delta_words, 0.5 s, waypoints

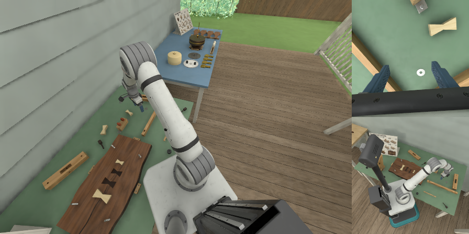R -282 681 584, 0 100 0, -71 0 71, 80. Base. Camera 777, 0 81 59, 100 0 0

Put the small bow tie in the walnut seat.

R left 107 down 40 away 13 ccw 9 B500500500
